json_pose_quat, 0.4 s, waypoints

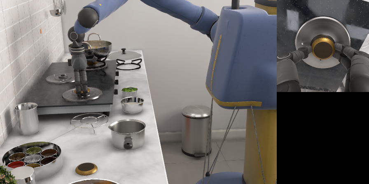R 829 214 107, 0 0 -100, -15 99 0, 63, tips 0 -44 173, 15 42 174, -15 42 174. Base. Camera 593 1902 658, -2 -95 -32, -100 3 -4
{"arm": {"position": [0.829, 0.214, 0.107], "rotation": [0.003, 0.073, -0.997, 0.001], "gripper": 0.063, "thumb": [0.000, -0.044, 0.173], "index": [0.015, 0.042, 0.174], "middle": [-0.015, 0.042, 0.174]}, "base": [0.000, 0.000, 0.000]}

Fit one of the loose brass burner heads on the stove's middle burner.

{"arm": {"position": [0.830, 0.212, 0.129], "rotation": [0.003, 0.074, -0.997, 0.003], "gripper": 0.048, "thumb": [0.000, -0.033, 0.171], "index": [0.015, 0.034, 0.172], "middle": [-0.015, 0.035, 0.173]}}
